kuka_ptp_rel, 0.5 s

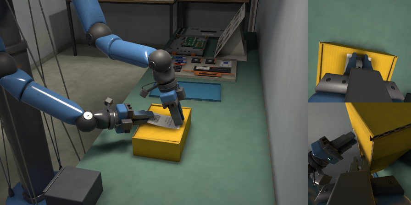R joints -26 11 53 114 -35 -27, 528 134 92, 52 84 -16, -18 -7 -98, 12. L joints -7 21 71 -9 -77 31, 622 181 91, 28 12 -95, 39 -92 0, 22. Torso joints 789. Base. Camera 1119 -608 657, -54 70 -47, 80 60 -2

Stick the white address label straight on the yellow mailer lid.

R: PTP_REL {A1 0.02, A2 0.52, A3 -0.87, A4 0.41, A5 -0.15, A6 -0.52}
L: PTP_REL {A1 0.02, A2 0.03, A3 -0.06, A4 0.01, A5 0.03, A6 -0.01}
